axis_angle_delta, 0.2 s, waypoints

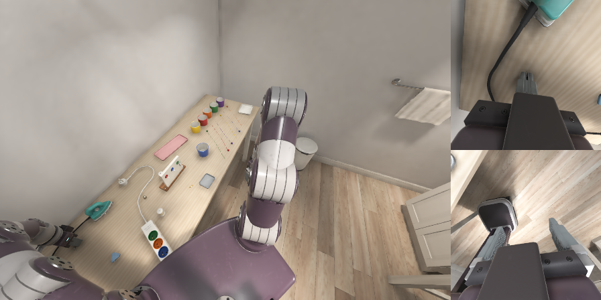R 268 -394 938, 0 0 -100, 0 -100 0, 94. L 479 460 812, 0 0 -100, -66 -75 0, 2. Base. Camera 7 -42 1608, 55 -35 -76, -54 -84 0

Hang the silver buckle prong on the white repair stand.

right position: 0.0 0.0 0.0; rotation: 0.92 0.40 0.05 0.1
left position: 0.0 -0.1 0.3; rotation: 0.12 -0.53 0.84 1.2; gripper: 0.0
